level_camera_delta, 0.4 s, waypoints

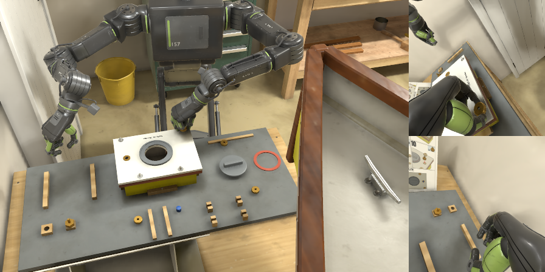R -426 906 851, 0 100 0, -69 0 -73, 10, tips 17 29 107, 17 65 108, 6 43 74, -10 40 66, -21 39 59. L -66 964 1023, 1 100 -1, 98 -1 21, 10, tips 16 -30 124, 16 -65 125, 6 -45 62, -10 -42 56, -22 -41 51. Base. Camera 1095, 1 70 71, 100 -1 0

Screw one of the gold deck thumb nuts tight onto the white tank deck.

R500500500500500500501t500500500i500500500m500500500r500500500l500500500 L499500500501587499490t500488497i501513497m500500500r500500500l500500500 B500500500
